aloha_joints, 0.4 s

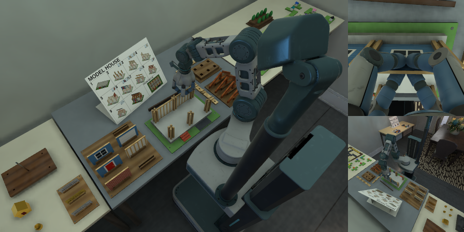R joints 64 -78 12 117 -1 51 150, 458 -59 923, 0 1 -100, -70 -72 -1, 9, tips 0 -13 157, 13 0 157, 0 15 156, -14 0 157. Torso joints 574. Base. Camera -103 470 1819, 44 -36 -82, -64 -77 0
[1.112, -1.369, 0.206, 2.038, -0.020, 0.893, 2.616, 0.06, 0.000, -0.013, 0.157, 0.013, 0.000, 0.157, 0.000, 0.015, 0.156, -0.014, 0.000, 0.157, 0.574, 0.000, 0.000, 0.000]

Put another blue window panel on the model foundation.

[1.110, -1.368, 0.206, 2.035, -0.020, 0.896, 2.617, 0.14, 0.000, -0.022, 0.157, 0.023, 0.000, 0.157, 0.000, 0.023, 0.156, -0.023, 0.000, 0.157, 0.574, 0.000, 0.000, 0.000]
